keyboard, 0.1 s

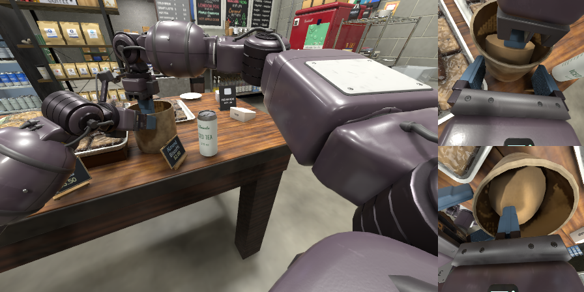R -235 180 495, -1 100 1, 17 -1 99, 0. L -248 192 437, 18 47 87, 98 1 -21, 88. Camera 1341, 0 54 84, 100 0 0

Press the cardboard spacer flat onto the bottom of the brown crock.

R> f5 s1 L> x1
